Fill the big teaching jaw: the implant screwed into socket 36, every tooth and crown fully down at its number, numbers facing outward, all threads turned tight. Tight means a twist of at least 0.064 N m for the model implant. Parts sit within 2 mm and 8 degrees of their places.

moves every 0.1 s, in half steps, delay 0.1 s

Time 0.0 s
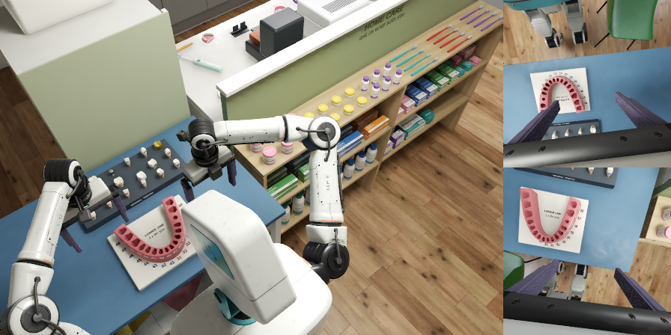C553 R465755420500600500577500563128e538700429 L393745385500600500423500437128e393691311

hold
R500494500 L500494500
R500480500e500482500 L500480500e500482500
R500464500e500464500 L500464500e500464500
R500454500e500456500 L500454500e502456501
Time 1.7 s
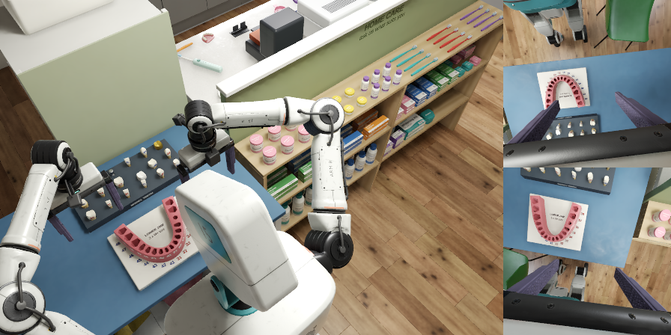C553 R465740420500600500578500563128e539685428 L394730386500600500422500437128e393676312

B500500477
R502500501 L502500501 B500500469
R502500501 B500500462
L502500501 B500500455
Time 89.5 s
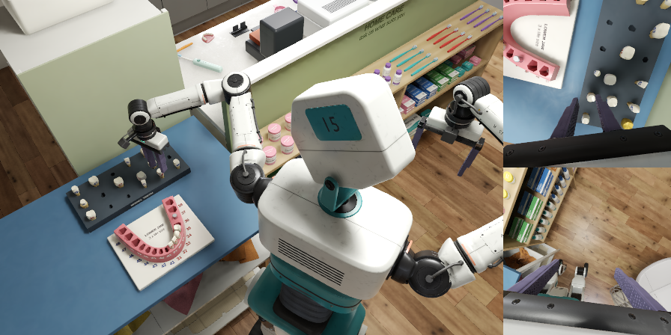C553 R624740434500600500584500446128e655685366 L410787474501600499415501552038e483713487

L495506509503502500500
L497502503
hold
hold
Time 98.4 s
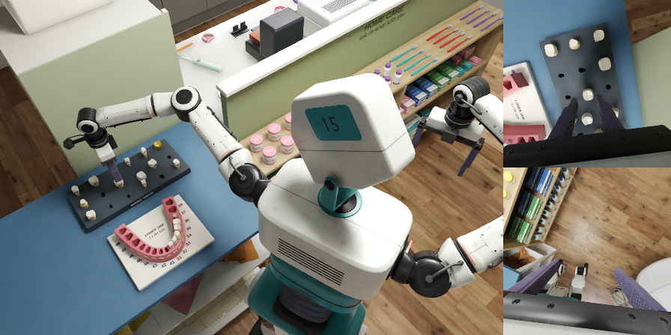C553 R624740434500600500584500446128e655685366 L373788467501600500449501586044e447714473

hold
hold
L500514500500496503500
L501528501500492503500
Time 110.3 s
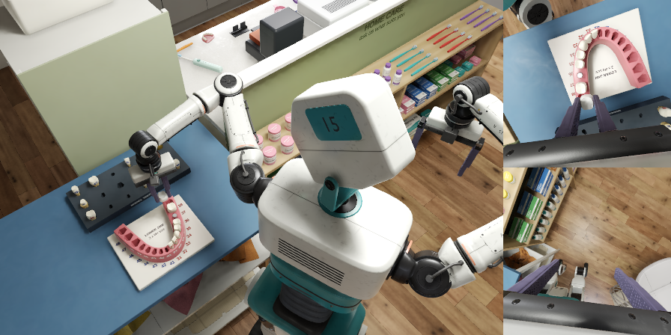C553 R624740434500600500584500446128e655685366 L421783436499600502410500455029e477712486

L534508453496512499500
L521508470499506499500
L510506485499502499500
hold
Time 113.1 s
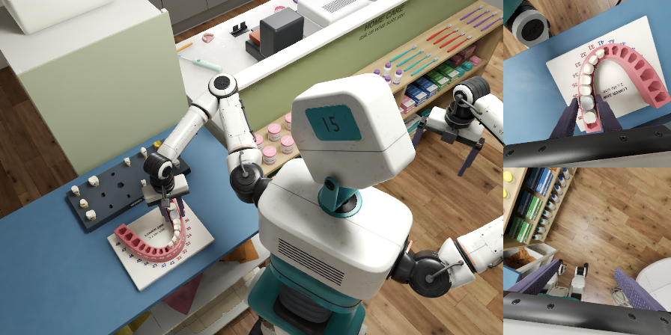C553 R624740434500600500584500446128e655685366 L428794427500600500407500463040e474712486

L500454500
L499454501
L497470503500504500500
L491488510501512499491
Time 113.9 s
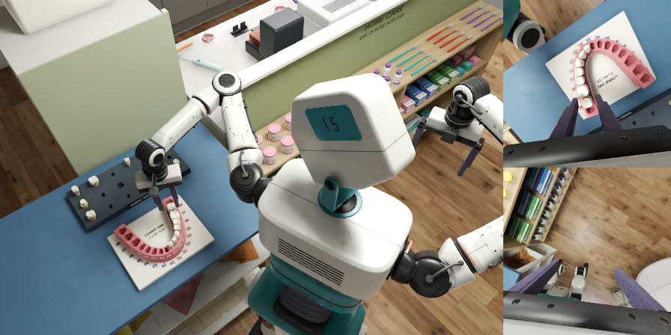C553 R624740434500600500584500446128e655685366 L423784433500600500401500486032e476711486

L447500563500570500500
L444500563501572501500
L444500563501572501500
L446500564501572501500
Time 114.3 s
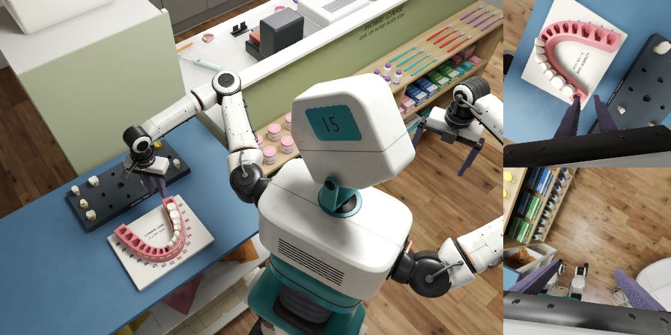C553 R624740434500600500584500446128e655685366 L411784447501600500408501538031e475710485

L447500563501572501500
L448504558501568501500
L455514551501558501500
L464522540501546501500
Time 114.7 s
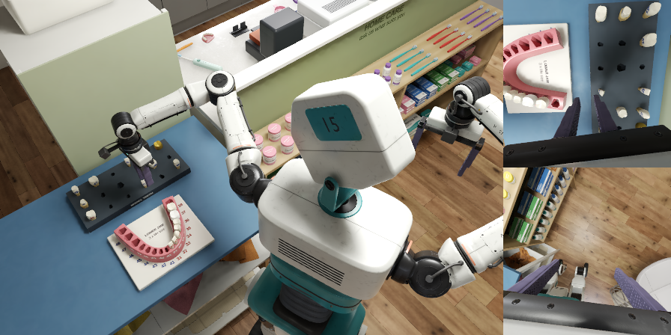C553 R624740434500600500584500446128e655685366 L401784458501600500435501576031e471709484

L476520527501530501500
L487514515501518501500
hold
L499502501
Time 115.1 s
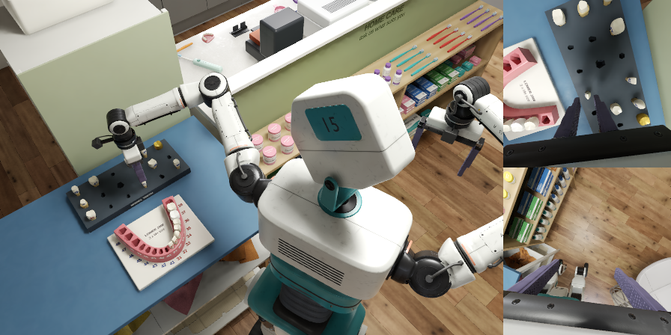C553 R624740434500600500584500446128e655685366 L396789465501600500458501591031e467710483

hold
hold
L501514499501502501500
L501530499
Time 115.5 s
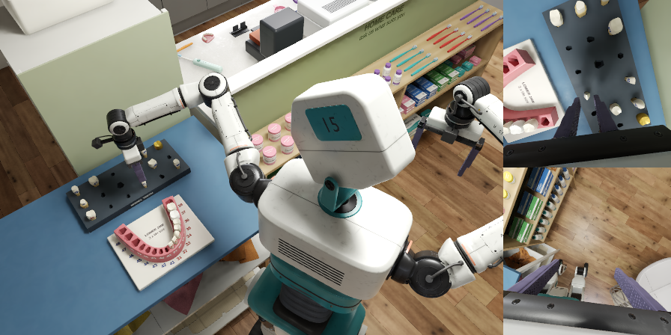C553 R624740434500600500584500446128e655685366 L396790465500600501458500591031e467710483

L500540500499502501500
L500542500
L500534500
L500524500
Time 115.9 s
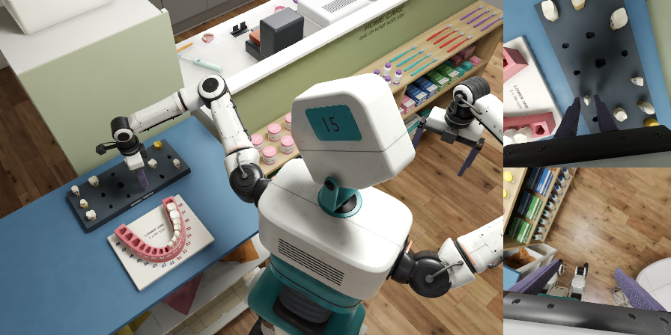C553 R624740434500600500584500446128e655685366 L396798465500600500459500591031e466712483

L500514500
L500508500500500500469
hold
hold
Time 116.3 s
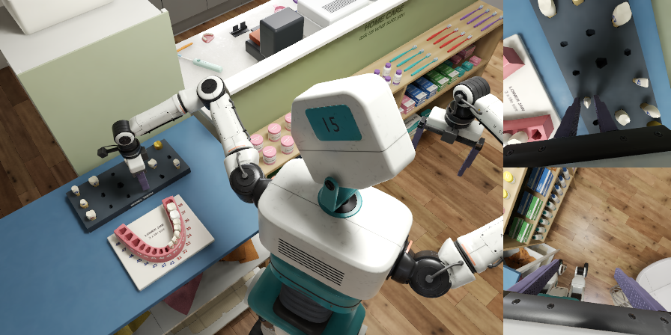C553 R624740434500600500584500446128e655685366 L396800465500600500459500591031e466713483

L500500500
hold
hold
hold
hold
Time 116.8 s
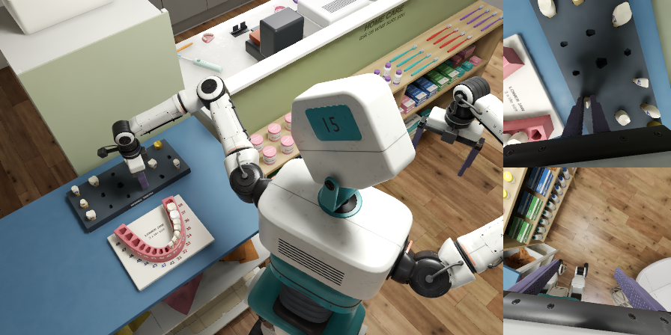C553 R624740434500600500584500446128e655685366 L396800465500600500459500591016e466713483

L500498500
L500488500
L500472500
L501448499
L501428499
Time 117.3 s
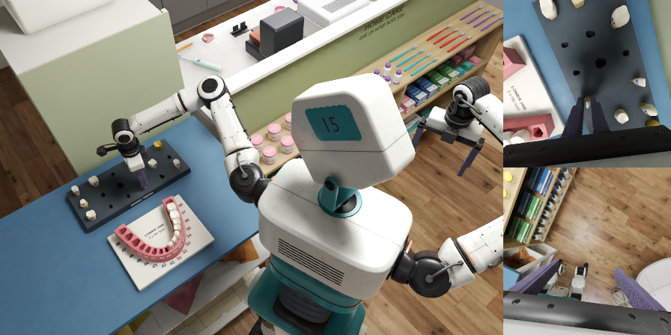C553 R624740434500600500584500446128e655685366 L396796465500600500459500591016e467711483

L504418493
L509422481
L517442459501498499500
L526464438
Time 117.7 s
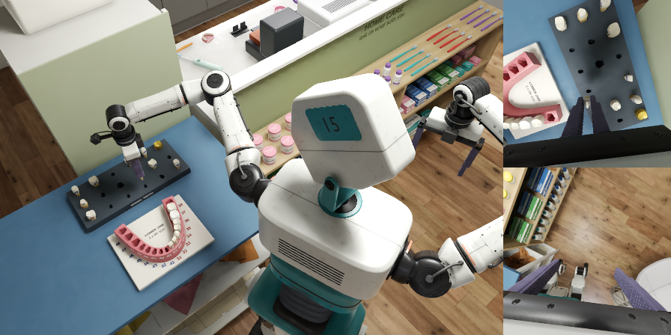C553 R624740434500600500584500446128e655685366 L397779462499600500459499591016e470706483

L536484417500498500500e503496500
L542496401
L546500394499498499500
L546500391497496497500
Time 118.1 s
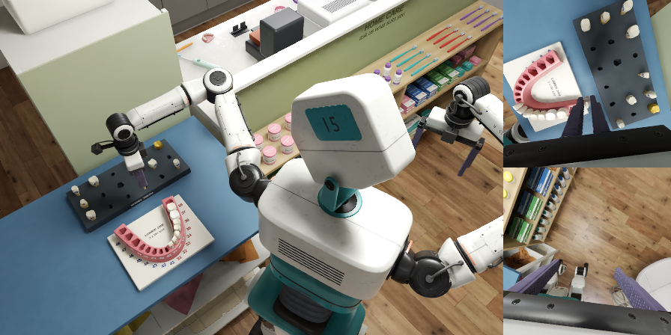C553 R624740434500600500584500446128e655685366 L404776446499600501458498591016e470705482

L547500389499496499500
L547502389499496499500
L547502389
L546502394
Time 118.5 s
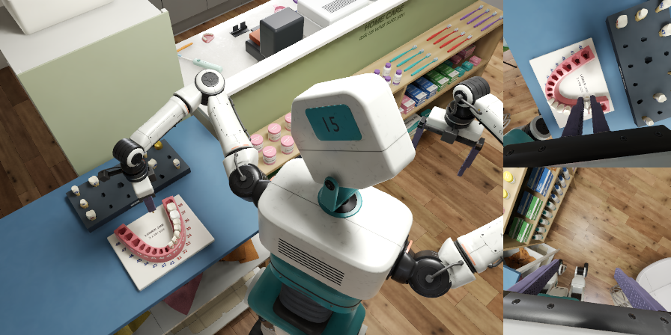C553 R624740434500600500584500446128e655685366 L414776422499600501455498589016e462704479

L540504407499498499500
L532506424
L521506449497498500500
L514506469
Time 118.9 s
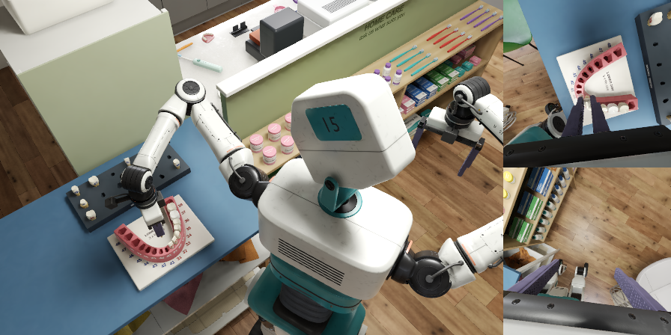C553 R624740434500600500584500446128e655685366 L423777401500600501454499589016e446707471

L508504485
hold
hold
hold
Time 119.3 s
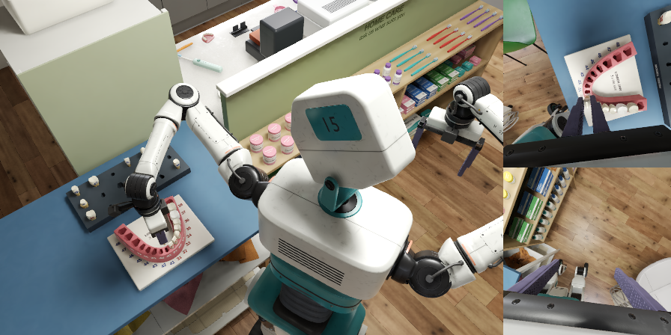C553 R624740434500600500584500446128e655685366 L425777398499600500454500589016e445708470

hold
L497508500
L496520502500500497500
L499530501
L500536500500500500500
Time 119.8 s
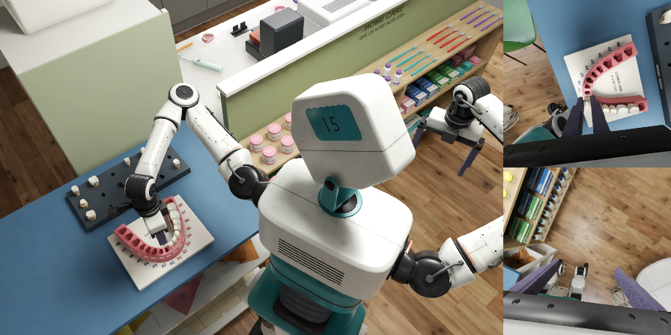C553 R624740434500600500584500446128e655685366 L424779398500600500454500589016e445708470

L500542500
L500546500
L500542500
L500532500
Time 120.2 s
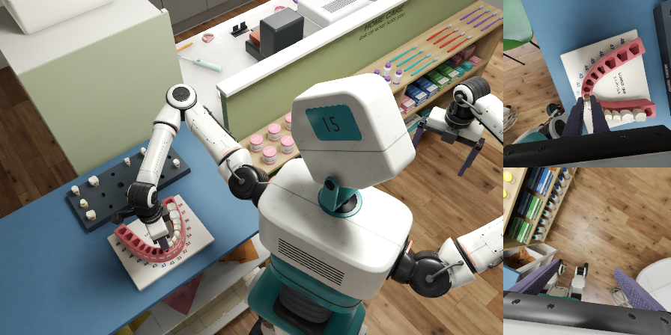C553 R624740434500600500584500446128e655685366 L424788398501600500454500589016e444708469

L500522500
L500516500
L500512500
L500508500
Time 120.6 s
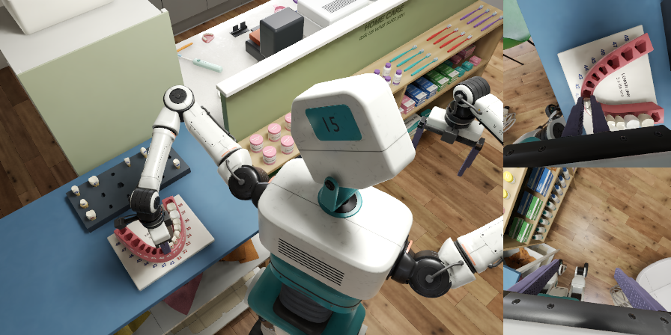C553 R624740434500600500584500446128e655685366 L424794398500600500453500588016e443708469

hold
L500506500
hold
hold
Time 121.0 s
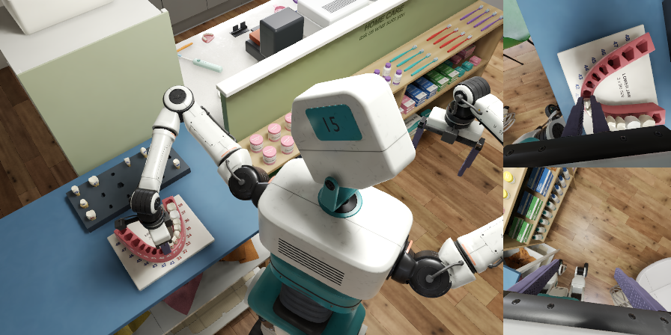C553 R624740434500600500584500446128e655685366 L424795398500600500453500588016e443708468

L500500500
hold
hold
hold
L500500500500500500510
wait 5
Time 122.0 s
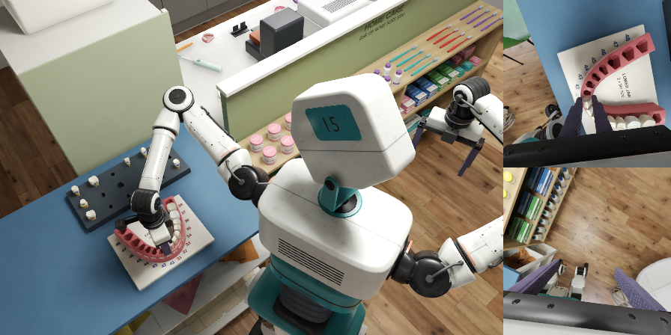C553 R624740434500600500584500446128e655685366 L424795398500600500453500588026e443708469

hold
L500490500
L500478500
L500460500
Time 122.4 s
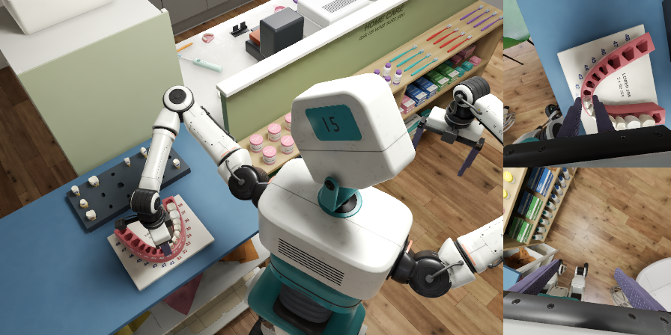C553 R624740434500600500584500446128e655685366 L424794398500600500453500588026e443708469

L500448500
L498458506
L495480512500500500506
L483494531
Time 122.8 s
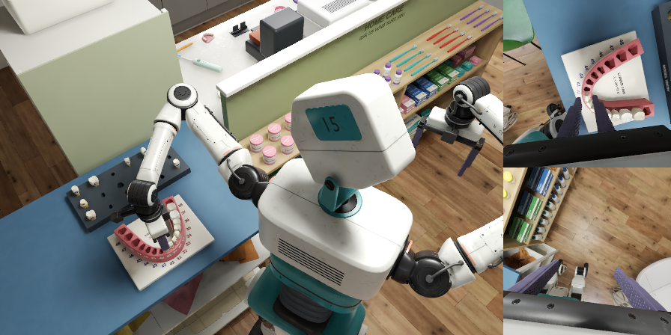C553 R624740434500600500584500446128e655685366 L424784399500600500453500588026e446707471

L472498550
L461500575
L450500595
L446500607
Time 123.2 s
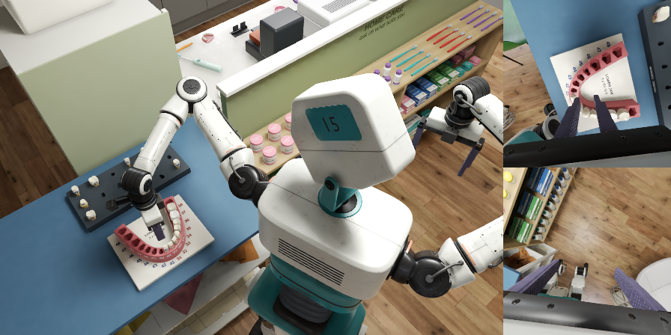C553 R624740434500600500584500446128e655685366 L417784412500600500453500588032e457703476

L443500610
L442500611
L442500611
L442500611503502500500
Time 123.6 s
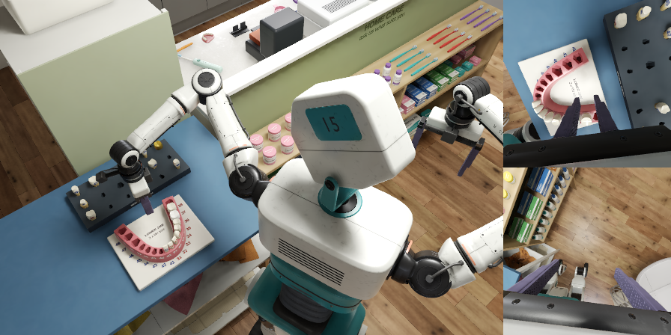C553 R624740434500600500584500446128e655685366 L406784433500600499453501589032e464702479

L442500611
L442500611
L442500611
L440502610
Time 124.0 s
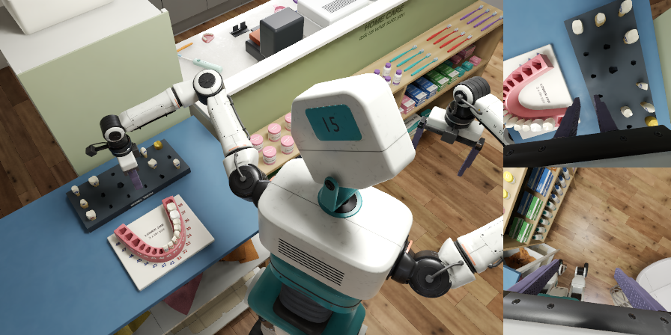C553 R624740434500600500584500446128e655685366 L394784457501600499454501589032e464704480

L441502608
L446510597
L454518582
L467520559
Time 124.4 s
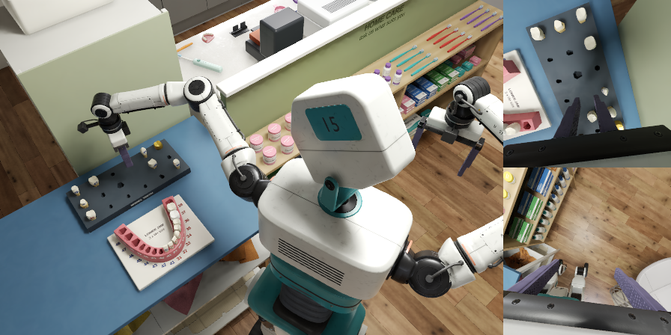C553 R624740434500600500584500446128e655685366 L382785480501600499454501589032e456709478

L478518534
L487512515
hold
hold
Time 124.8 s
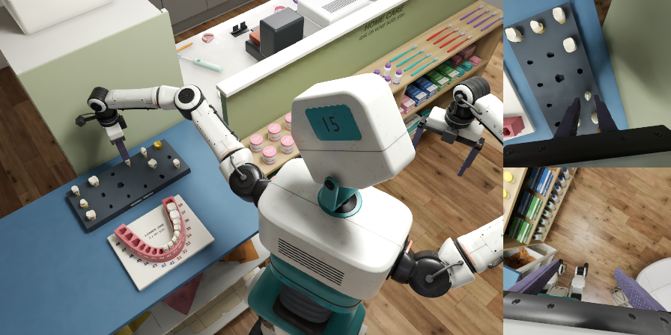C553 R624740434500600500584500446128e655685366 L377788489501600500454501589032e450713475

hold
L500514500500506503500
L501528501500512503500
L503538500
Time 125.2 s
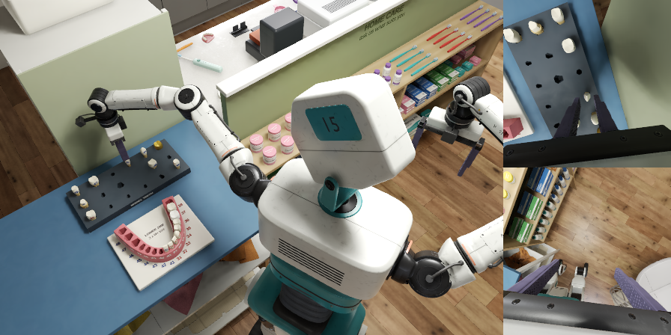C553 R624740434500600500584500446128e655685366 L377791490500600500457500590032e450714476

L500540500
L499532499
L500522500
L500514500
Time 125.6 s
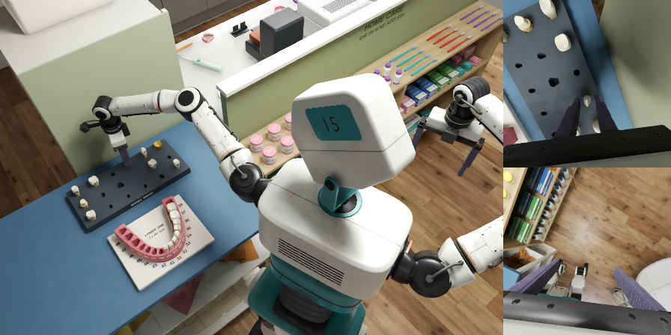C553 R624740434500600500584500446128e655685366 L377798490499600500459500591032e450716476

L500508500500502500468
hold
hold
hold
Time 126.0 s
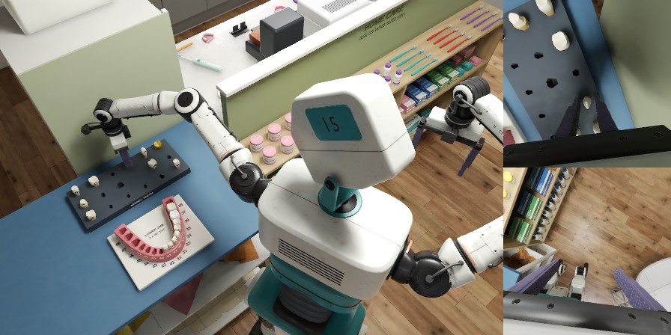C553 R624740434500600500584500446128e655685366 L377800490500600500460500592030e449717476

hold
hold
L500498500
L500486500
L500470500
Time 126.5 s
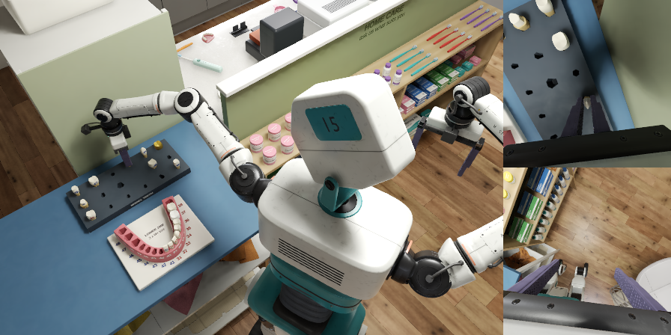C553 R624740434500600500584500446128e655685366 L377800490499600500460500592017e449717476

L500446500
L501426499
L506418490
L511422478
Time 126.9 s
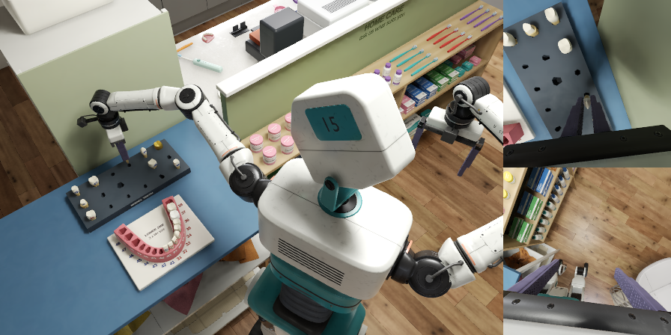C553 R624740434500600500584500446128e655685366 L377788489499600500460499592017e451713476

L520442456500504500500
L530466436499506499500
L540486413499506499500
L548496398499508499500
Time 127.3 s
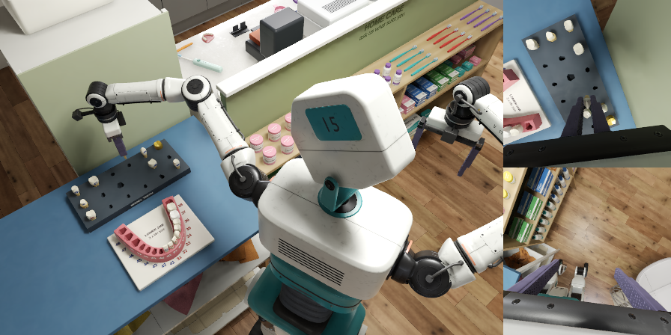C553 R624740434500600500584500446128e655685366 L382775478499600501462499593017e459704478

L551500391499510499500e533488511
L551502388497510500500e523490507
L551502388496510499500
L551502388497508497500
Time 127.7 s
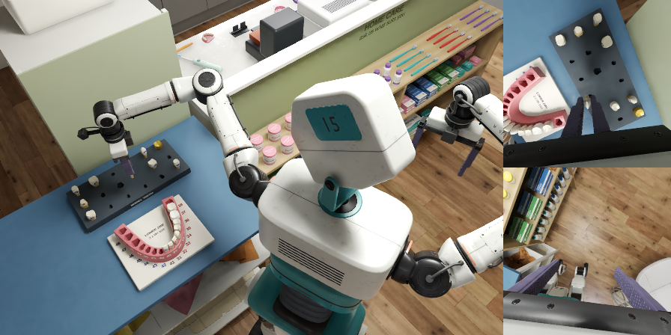C553 R624740434500600500584500446128e655685366 L393775455499600501469498595017e465701479

L553502389499508499500
L553500386499510499500
L553500386497510497500
L551502388497510497500
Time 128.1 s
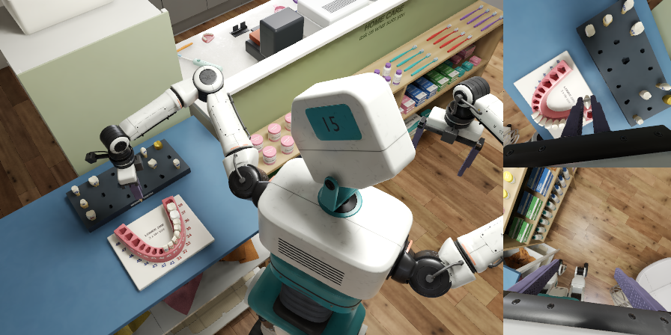C553 R624740434500600500584500446128e655685366 L404775431499600501476498597017e462698477

L551502388497510500500
L549502391497508500500
L544504405499506499500
L536506423499506499500
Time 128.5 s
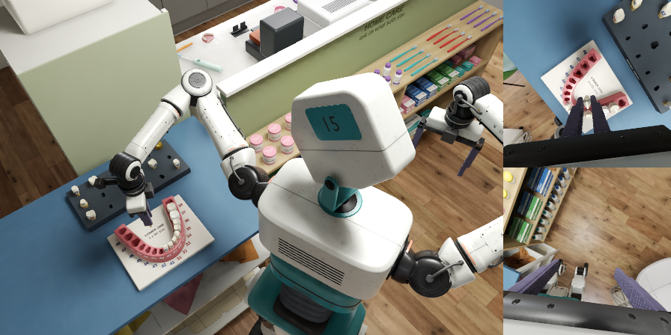C553 R624740434500600500584500446128e655685366 L415775407499600501482499598017e451699471

L525506445
L514506467499504499500
L508504485
hold
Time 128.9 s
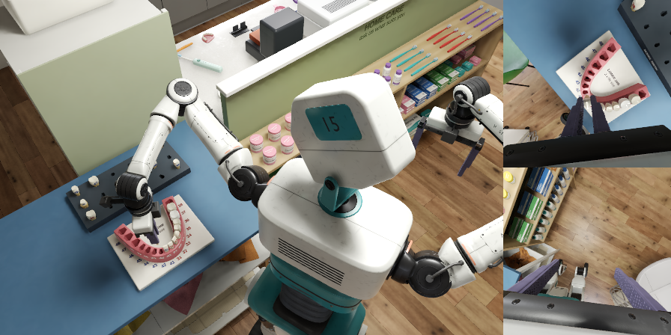C553 R624740434500600500584500446128e655685366 L420776398499600501485499599017e445701468

hold
hold
L499518499499498499500
L499536499
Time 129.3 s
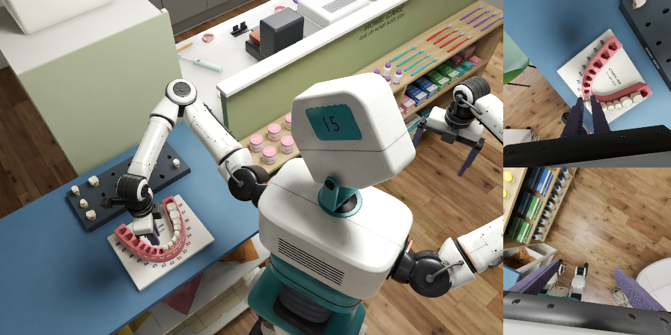C553 R624740434500600500584500446128e655685366 L420777397500600501485499599017e445702467

L499550499
L500554500499500501500
L499548501
L500538500
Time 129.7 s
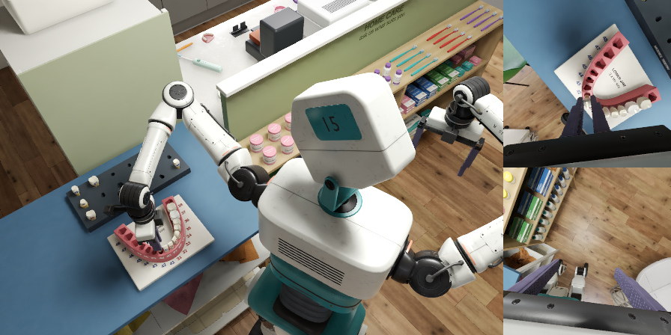C553 R624740434500600500584500446128e655685366 L420788397500600500485500599017e443703466

L500528500
L500520500
L500514500
L500512500
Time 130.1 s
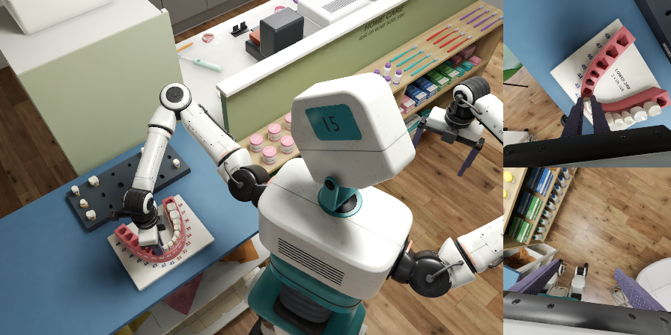C553 R624740434500600500584500446128e655685366 L420793397500600499485500599017e442703466

L500508500
L500506500
hold
hold
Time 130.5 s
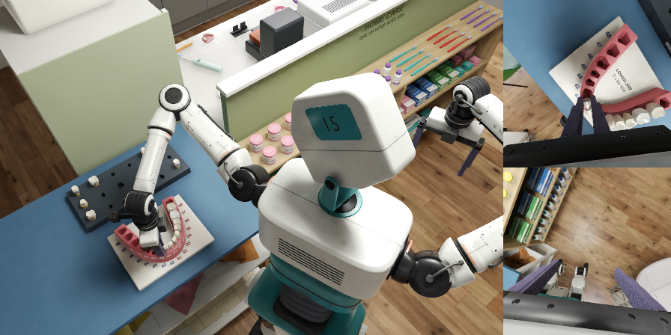C553 R624740434500600500584500446128e655685366 L420795397500600500485500599017e441704465

L500500500
hold
hold
hold
L500500500500500500510
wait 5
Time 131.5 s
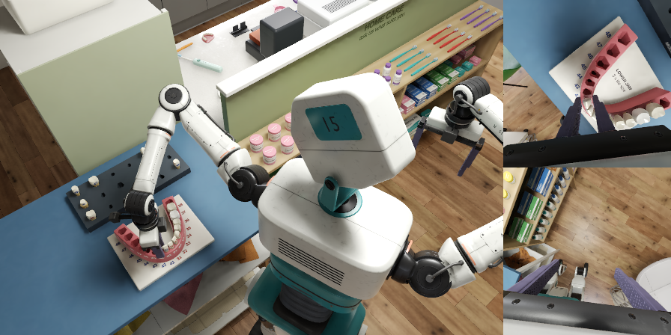C553 R624740434500600500584500446128e655685366 L420795397500600500484500599027e441704465

L500496500
L500486500
L500472500
L499454499
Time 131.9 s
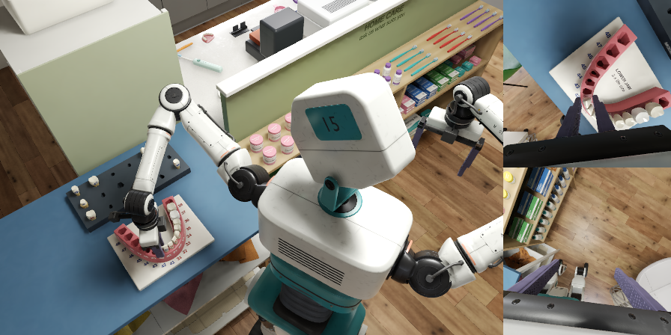C553 R624740434500600500584500446128e655685366 L420794397500600500485500599027e442703466

L500452500
L499468504
L495484514501496499509
L491494535499494499500
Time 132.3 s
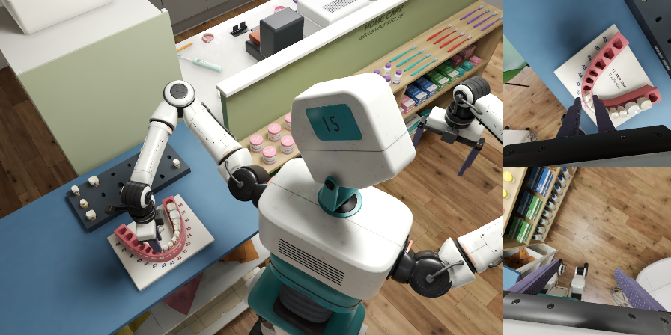C553 R624740434500600500584500446128e655685366 L420785397499600499484500599027e444702467

L484500558500492500500
L477500581500488500500
L470500597500486500500
L468500608500484500500
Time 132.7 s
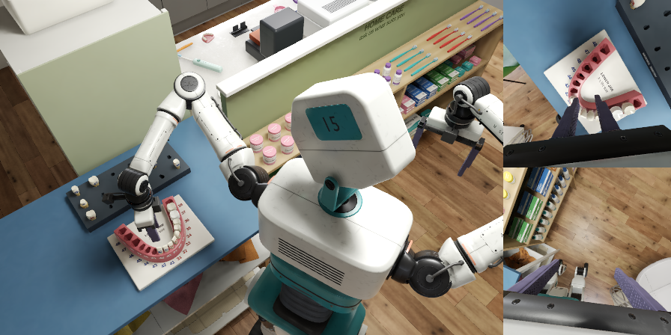C553 R624740434500600500584500446128e655685366 L416784412500600499477501597036e457697474

L467500612500482500500
L467500615501482501500
L467500615503482500500
L466498614503482500500
